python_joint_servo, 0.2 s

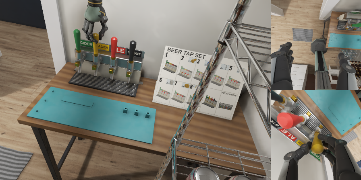R joints 101 28 -118 65 -73 17 -13, 653 -278 274, 0 -1 -100, -76 64 -1, 26, tips 0 -19 145, 23 14 145, 0 25 147, -23 13 145. L joints 143 19 -128 93 -72 48 -115, 536 145 543, 0 0 -100, 0 -100 0, 126, tips 0 76 145, 23 -74 147, 0 -74 147, -23 -74 147. Torso joints 897. Base. Camera -111 -552 671, 75 5 -66, 17 -98 12
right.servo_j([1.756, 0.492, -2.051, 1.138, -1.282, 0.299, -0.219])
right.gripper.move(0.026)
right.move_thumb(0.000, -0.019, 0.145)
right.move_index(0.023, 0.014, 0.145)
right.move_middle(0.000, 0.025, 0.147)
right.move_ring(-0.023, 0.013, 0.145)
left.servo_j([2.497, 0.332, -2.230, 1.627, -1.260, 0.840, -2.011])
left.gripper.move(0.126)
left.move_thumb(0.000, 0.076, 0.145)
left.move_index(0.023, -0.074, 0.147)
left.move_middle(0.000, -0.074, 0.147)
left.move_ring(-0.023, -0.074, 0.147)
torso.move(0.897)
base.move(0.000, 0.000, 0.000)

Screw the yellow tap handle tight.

right.servo_j([1.751, 0.492, -2.048, 1.133, -1.287, 0.296, 0.238])
right.gripper.move(0.011)
right.move_thumb(0.000, -0.014, 0.144)
right.move_index(0.023, 0.015, 0.146)
right.move_middle(0.000, 0.015, 0.145)
right.move_ring(-0.023, 0.015, 0.146)
left.servo_j([2.495, 0.332, -2.231, 1.627, -1.259, 0.838, -2.010])
torso.move(0.898)
